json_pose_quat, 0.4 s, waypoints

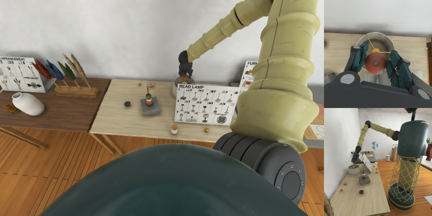R 712 -599 235, 30 -36 -88, -77 -64 1, 56. Base. Head -30 55. Camera 113 -52 918, 50 -28 -82, -50 -87 -1
{"arm": {"position": [0.712, -0.599, 0.235], "rotation": [0.105, 0.880, -0.409, 0.219], "gripper": 0.056}, "base": [0.000, 0.000, 0.000], "head": [-0.523, 0.958]}

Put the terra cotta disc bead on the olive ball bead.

{"arm": {"position": [0.719, -0.449, 0.275], "rotation": [0.062, 0.942, -0.235, 0.233], "gripper": 0.050}, "base": [0.000, 0.000, 0.001], "head": [-0.520, 0.957]}
